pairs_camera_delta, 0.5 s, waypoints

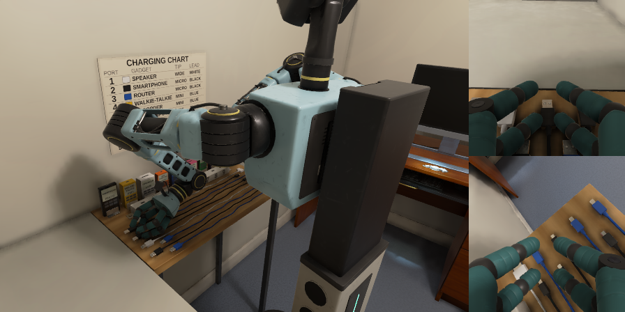R 70 14 1135, 38 61 70, 18 69 -70, 12, tips 19 -14 131, 19 14 131, -19 14 131, -19 -14 131. L -270 211 828, -62 63 -47, -76 -31 58, 17, tips 19 17 131, 19 -16 131, -19 -12 130, -19 15 131. Base. Camera 579, 5 -91 -42

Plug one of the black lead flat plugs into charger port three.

R: position x=-2 y=+0 z=+1 rotation rx=+0.0 ry=-0.1 rz=-0.4 grip=+1 thumb thumb_x=+0 thumb_y=+0 thumb_z=+0 index index_x=+0 index_y=+0 index_z=+1 middle middle_x=+0 middle_y=+0 middle_z=+1 ring ring_x=+0 ring_y=+0 ring_z=+1 | L: position x=+4 y=-16 z=-5 rotation rx=+8.4 ry=-4.9 rz=-2.1 grip=+1 thumb thumb_x=+0 thumb_y=-1 thumb_z=+0 index index_x=+0 index_y=+0 index_z=+0 middle middle_x=+0 middle_y=+12 middle_z=-6 ring ring_x=+0 ring_y=-13 ring_z=-5 | base forward=+0 left=+0 turn_left=+0.0
